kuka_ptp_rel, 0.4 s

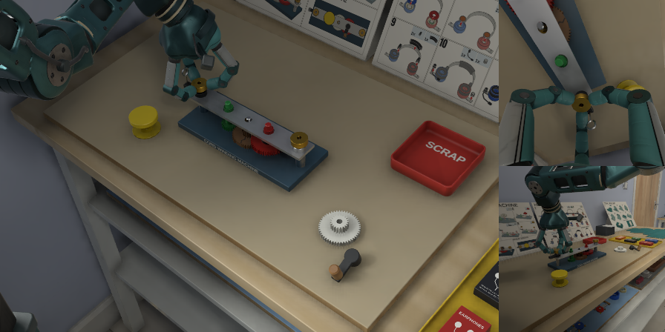R joints 13 22 68 -40 -82 -100, 490 -165 77, 0 -1 -100, 0 100 -1, 23, tips 0 -21 136, 17 10 136, -16 9 135. Torso joints 813. Base. Camera -441 -454 894, 67 16 -72, 13 -99 -9

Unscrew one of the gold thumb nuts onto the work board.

PTP_REL {A1 1.03, A2 12.15, A3 -21.10, A4 5.29, A5 -19.33, A6 39.12}
GRIP(26.2)
SET_thumb({thumb_x 0.0, thumb_y -2.0, thumb_z -0.8})
SET_index({index_x 1.6, index_y 1.4, index_z 0.3})
SET_middle({middle_x -0.8, middle_y 1.5, middle_z -0.5})
